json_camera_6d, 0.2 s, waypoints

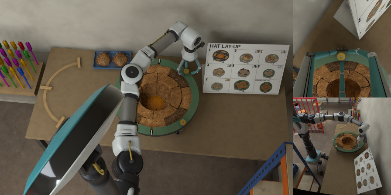R 219 -144 1896, 3 48 88, 10 87 -48, 44, tips 0 -28 199, 25 15 199, -25 14 199. Base. Camera 1748, -2 -47 -88
{"arm": {"position": [0.219, -0.144, 1.896], "rotation": [0.994, -0.105, 0.024, 0.104, 0.874, -0.475], "gripper": 0.044, "thumb": [0.000, -0.028, 0.199], "index": [0.025, 0.015, 0.199], "middle": [-0.025, 0.014, 0.199]}, "base": [0.000, 0.000, 0.000]}

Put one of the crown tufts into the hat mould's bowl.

{"arm": {"position": [0.218, -0.156, 1.875], "rotation": [0.994, -0.105, 0.025, 0.104, 0.874, -0.475], "gripper": 0.044, "thumb": [0.000, -0.028, 0.199], "index": [0.025, 0.015, 0.200], "middle": [-0.025, 0.014, 0.199]}, "base": [0.000, 0.000, 0.000]}
